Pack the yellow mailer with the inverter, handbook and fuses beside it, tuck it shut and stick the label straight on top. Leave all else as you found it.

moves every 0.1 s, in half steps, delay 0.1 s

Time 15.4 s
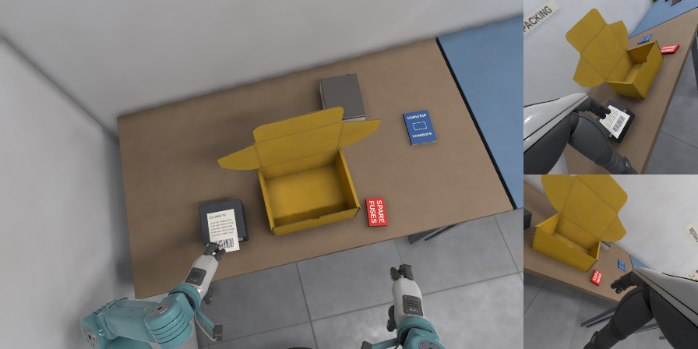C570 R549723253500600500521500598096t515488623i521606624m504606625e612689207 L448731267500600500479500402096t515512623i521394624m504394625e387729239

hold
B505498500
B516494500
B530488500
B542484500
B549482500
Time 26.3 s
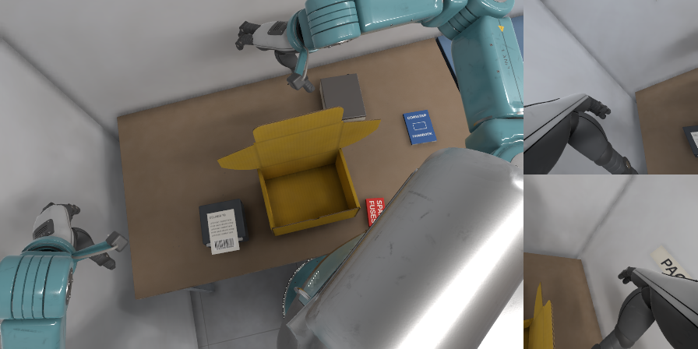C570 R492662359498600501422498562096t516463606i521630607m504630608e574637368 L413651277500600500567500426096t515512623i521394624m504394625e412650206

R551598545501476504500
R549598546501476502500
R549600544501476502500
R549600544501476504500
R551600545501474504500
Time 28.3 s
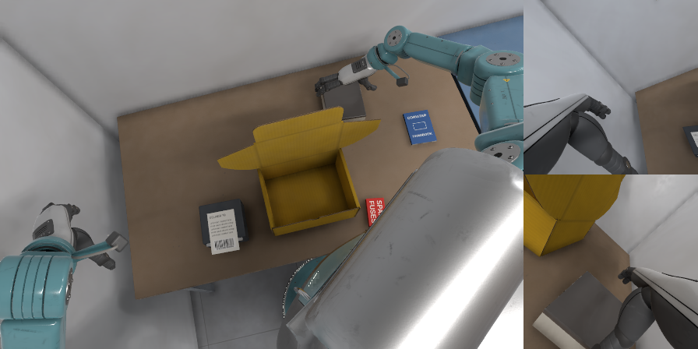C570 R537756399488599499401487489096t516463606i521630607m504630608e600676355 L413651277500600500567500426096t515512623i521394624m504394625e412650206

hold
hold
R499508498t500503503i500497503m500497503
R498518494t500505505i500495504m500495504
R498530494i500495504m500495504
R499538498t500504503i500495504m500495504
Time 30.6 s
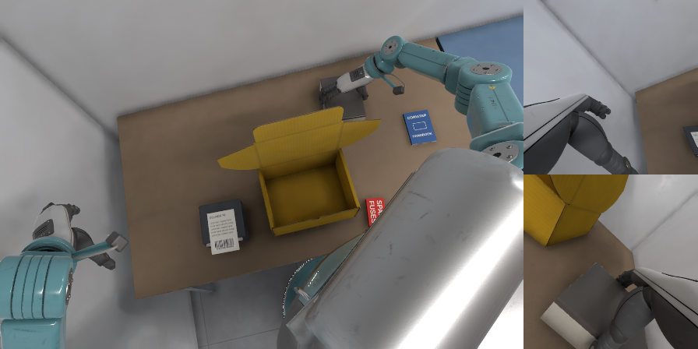C570 R536765399488599499401488489096t515482620i521617618m504613622e594682354 L413651277500600500567500426096t515512623i521394624m504394625e412650206

Rt501533504i499476506m500486502
R502500499m500486502
R500488500t500528504e508486506
R500472500
R498446501501504502500t500529504
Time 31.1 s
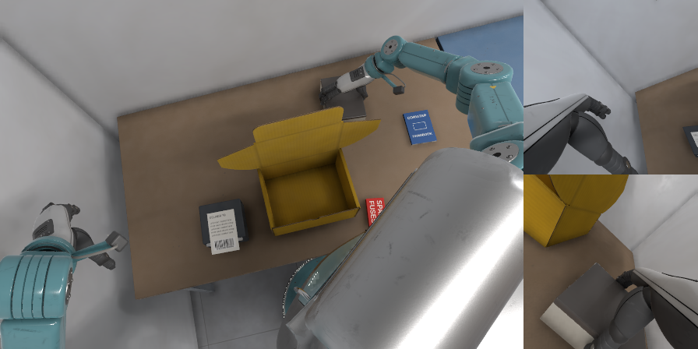C570 R537764399488599499401488489096t516488621i521613619m504610623e595681354 L413651277500600500567500426096t515512623i521394624m504394625e412650206

R502422493501508502500
R509410481500520500500
R514406464500530500500
R516408456500536500500
R514412456499536502500
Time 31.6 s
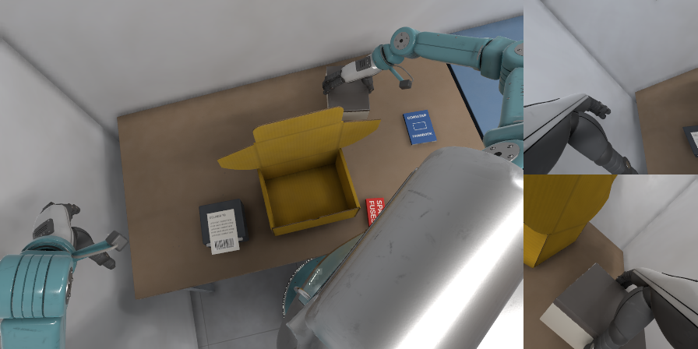C570 R538745395489599501401489503096t515488622i521613619m504610623e613665354 L413651277500600500567500426096t515512623i521394624m504394625e412650206

R508432464499528502500
R503456476499516502500
R501478489499508502500
R499490496t499527503m500484502
R499496498498500501500
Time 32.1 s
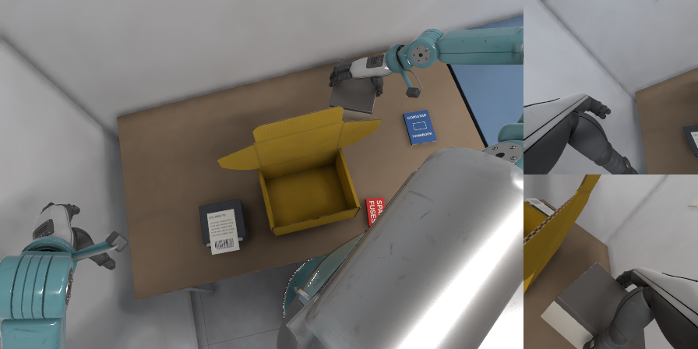C570 R541731388488599504404487524096t516490623i521615618m504612623e624651350 L413651277500600500567500426096t515512623i521394624m504394625e412650206

hold
Rt498526503i500476507
hold
B495495493
B485485480
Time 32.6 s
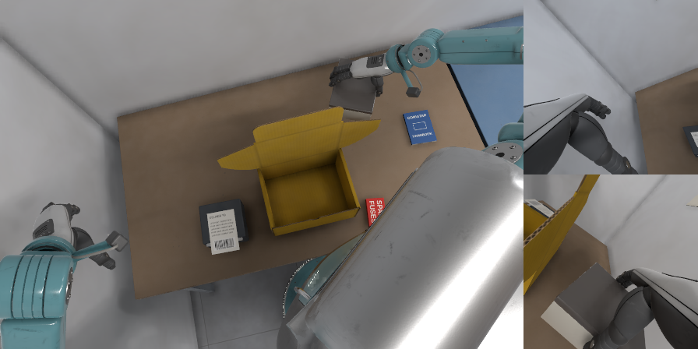C570 R541731388488599503404487524096t516489622i521615619m504612623e624651350 L413651277500600500567500426096t515512623i521394624m504394625e412650206

B475473466
B467465456
B463461450
B462461450
B465465454
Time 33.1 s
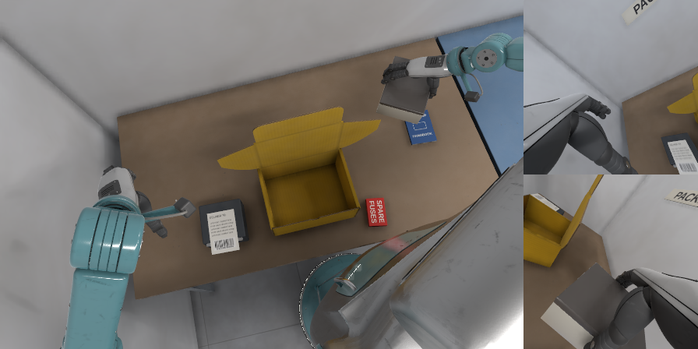C570 R581731385488599505408487537096t515489622i521614619m504612623e658651336 L439651293500600500557500418096t515512623i521394624m504394625e429650222

Rt499525502i499475506m501483502 B472472463
B482481475
B493492489
hold
hold
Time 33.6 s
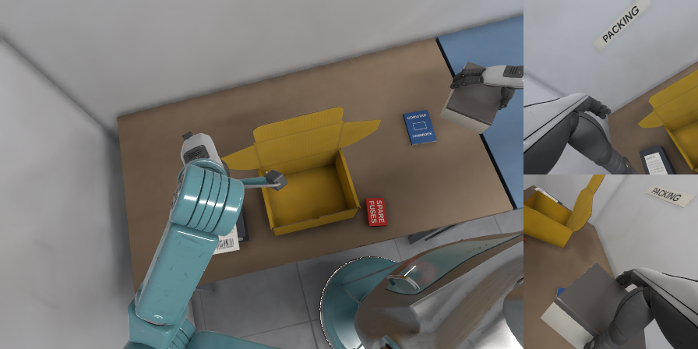C570 R617731377488599506413487548096t516490622i521614619m504612623e687651320 L465651303500600500546500411096t515512623i521394624m504394625e446650234

hold
hold
hold
hold
hold
